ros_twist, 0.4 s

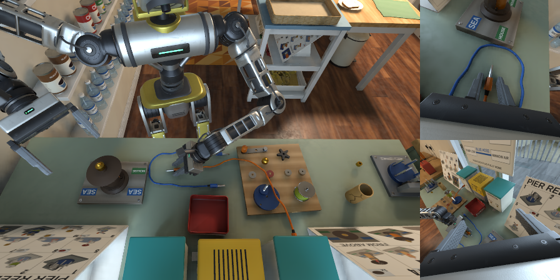R 382 -282 328, 67 47 -57, 57 -82 0, 110. L 342 -71 17, -10 -67 -74, -99 15 0, 30. Base. Camera 691 -63 742, -51 18 -84, 29 96 3

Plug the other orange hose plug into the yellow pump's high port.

right_twist: {linear: {x: 0.000, y: 0.000, z: 0.000}, angular: {x: 0.00, y: 0.00, z: 0.00}}
right_gripper: {position: 0.110}
left_twist: {linear: {x: 0.003, y: 0.014, z: 0.001}, angular: {x: -0.11, y: 0.01, z: 0.00}}
left_gripper: {position: 0.030}
cmd_vel: {linear: {x: 0.000, y: 0.000}, angular: {z: 0.000}}
